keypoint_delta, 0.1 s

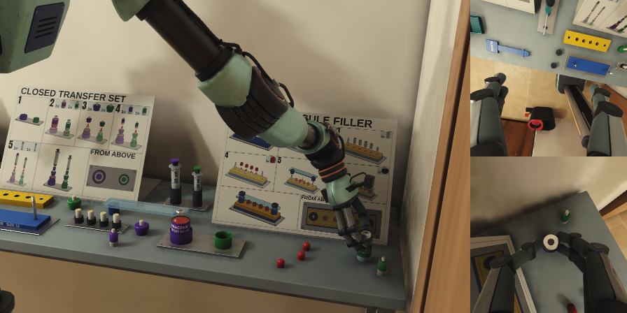R 295 553 1035, 44 85 -30, -56 0 -83, 21, tips 0 -18 146, 12 20 146, -12 21 147. L -761 288 1228, 0 100 0, 100 0 -7, 126, tips 0 75 145, 12 -74 147, -12 -74 147. Base. Camera 604, 1 34 94, 100 -2 0

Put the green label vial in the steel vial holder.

R500489500492500487509500513t500516494i500487496m500486495 L500500500
